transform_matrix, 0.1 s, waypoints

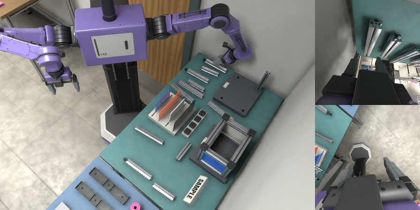R 357 -230 342, 0 0 -100, 0 -100 0, 94. L 46 623 69, -47 -44 -77, 69 -73 0, 51. Base. Camera 1058 65 1239, -53 9 -84, 15 99 1
right matrix: 1.000 0.001 0.002 0.357 0.001 -1.000 0.002 -0.230 0.002 -0.002 -1.000 0.342; gripper: 0.094
left matrix: 0.558 0.686 -0.467 0.046 0.526 -0.728 -0.441 0.623 -0.642 0.001 -0.767 0.069; gripper: 0.051
base: 0.000 0.000 0.000

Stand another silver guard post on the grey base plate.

right matrix: 1.000 0.001 0.001 0.357 0.001 -1.000 0.001 -0.230 0.001 -0.001 -1.000 0.342
left matrix: 0.550 0.690 -0.471 0.046 0.535 -0.724 -0.435 0.624 -0.641 -0.013 -0.767 0.031
base: 0.001 0.000 0.000
